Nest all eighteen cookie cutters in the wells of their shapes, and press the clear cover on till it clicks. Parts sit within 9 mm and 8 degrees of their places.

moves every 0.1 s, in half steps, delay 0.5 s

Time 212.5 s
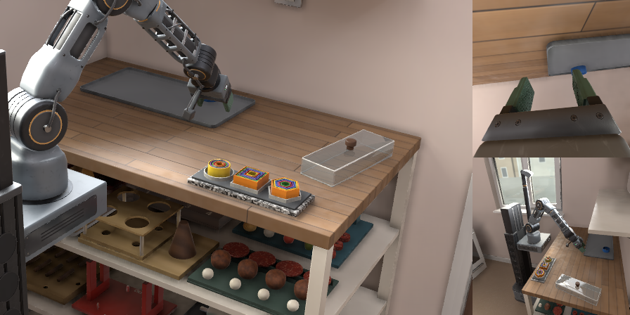C525 R500689740522575562406500534069e437602664

R494502606498498500500
R495504599498498500500
R496506585498498500500
R498510564498500500500
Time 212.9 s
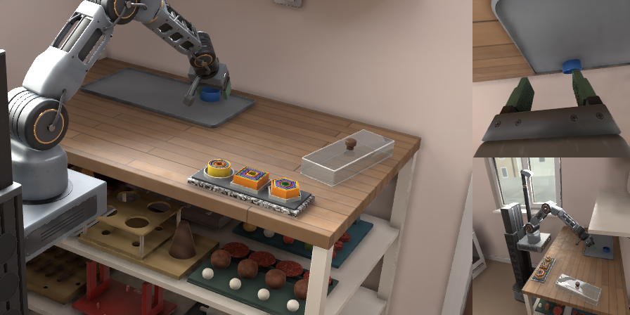C525 R499689762521577560406500533069e439610676

R499514541
R501514522
R502508510
hold
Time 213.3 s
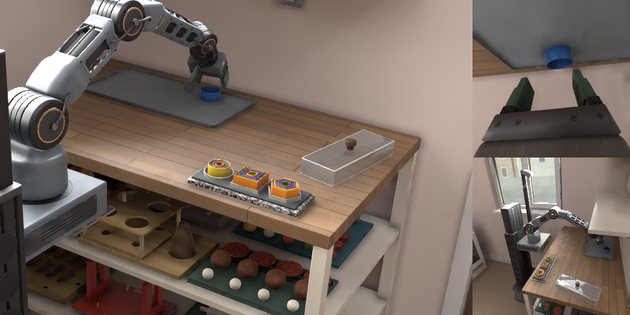C525 R497689784520578559405500532069e441625689

R500502500
hold
hold
hold
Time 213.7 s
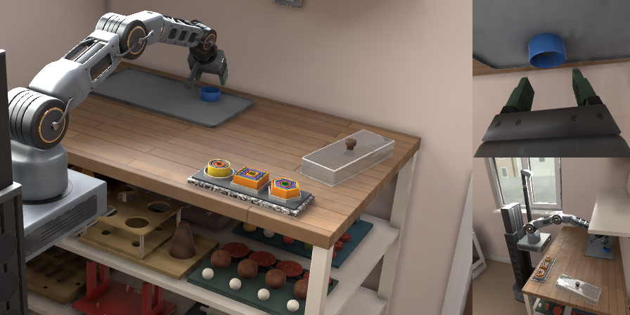C525 R497692794520579558405500532069e442636695

R501514496500504502500
R501528494500508502500
R501538496500508500500
R500538498500504500495
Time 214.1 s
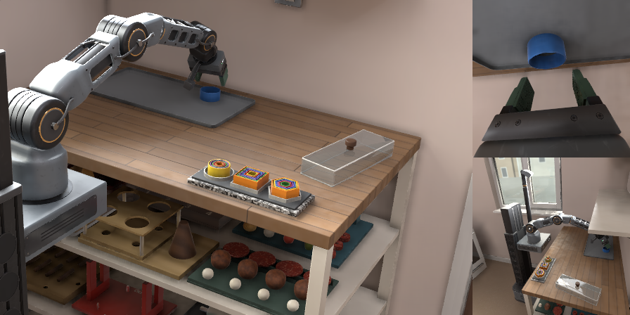C525 R497692795520579558405500532069e442637696

R500528500
R500514500500500500495
hold
hold
